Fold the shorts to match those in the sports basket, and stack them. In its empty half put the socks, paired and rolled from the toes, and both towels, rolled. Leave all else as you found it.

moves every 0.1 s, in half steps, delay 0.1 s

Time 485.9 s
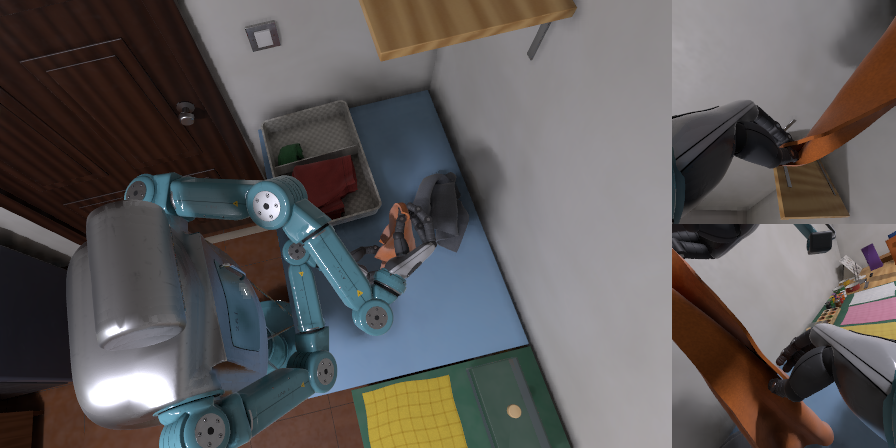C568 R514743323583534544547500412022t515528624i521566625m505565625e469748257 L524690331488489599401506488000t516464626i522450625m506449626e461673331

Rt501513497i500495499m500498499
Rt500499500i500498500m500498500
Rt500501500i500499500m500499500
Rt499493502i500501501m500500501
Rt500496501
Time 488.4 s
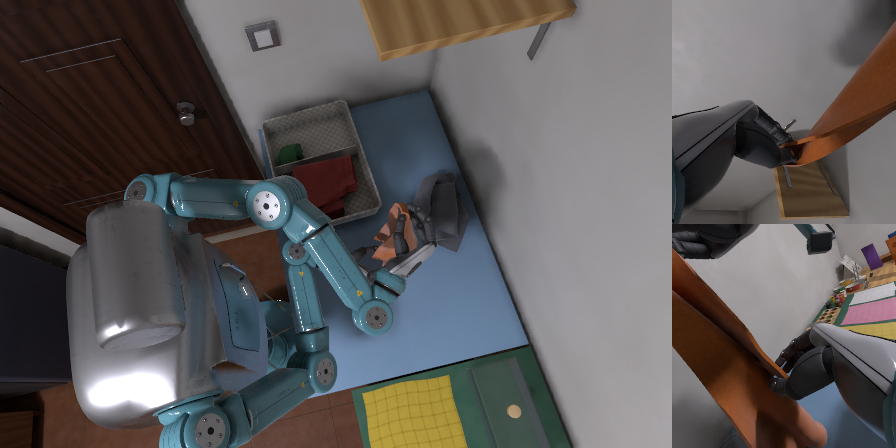C568 R514743323583534544547500412020t515529624i521564626m504564625e469748257 L524690331488489599401506488000t516464626i522450625m506449626e461673331

hold
hold
hold
hold
hold
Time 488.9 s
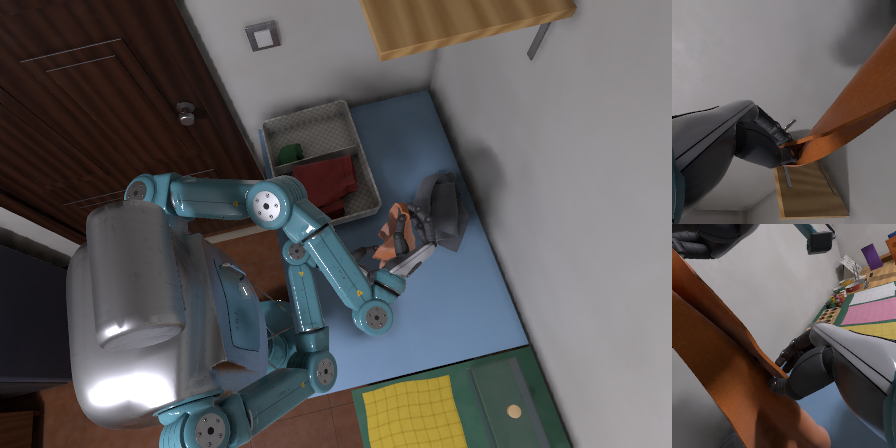C568 R514743323583534544547500412020t515529624i521564626m504564625e469748257 L524690331488489599401506488000t516464626i522450625m506449626e461673331

hold
hold
hold
hold
hold
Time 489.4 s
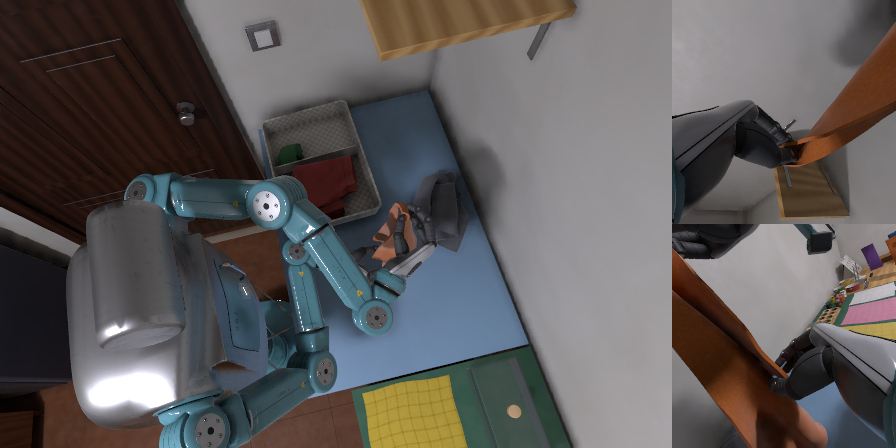C568 R514743323583534544547500412020t515529624i521564626m504564625e469748257 L524690331488489599401506488000t516464626i522450625m506449626e461673331

hold
hold
hold
hold
hold
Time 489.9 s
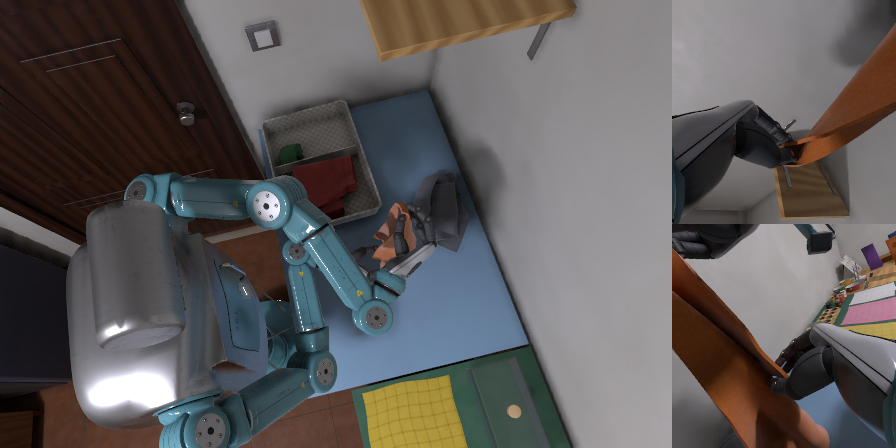C568 R514743323583534544547500412020t515529624i521564626m504564625e469748257 L524690331488489599401506488000t516464626i522450625m506449626e461673331

hold
hold
hold
hold
hold
